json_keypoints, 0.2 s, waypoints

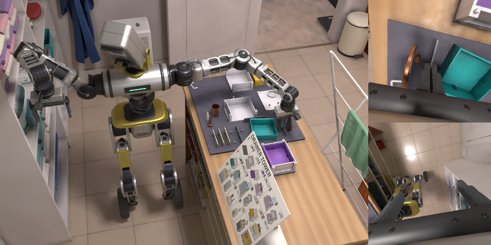R 322 -336 457, 0 0 -100, 0 -100 0, 110. L 206 701 66, 0 0 -100, 1 -100 0, 2. Base. Camera 1463 -46 1547, -67 13 -73, 19 98 -1
{"right": {"points": [322.4, -335.8, 577.3, 322.3, -270.8, 457.3, 322.5, -400.8, 457.3]}, "left": {"points": [206.5, 701.4, 185.6, 206.4, 690.3, 65.6, 206.2, 712.4, 65.5]}, "base": [0.0, 0.0, 0.000]}

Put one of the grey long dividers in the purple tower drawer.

{"right": {"points": [322.0, -335.8, 577.4, 322.0, -270.8, 457.4, 322.1, -400.8, 457.4]}, "left": {"points": [210.2, 700.3, 219.3, 210.0, 690.0, 99.3, 209.8, 710.0, 99.3]}}
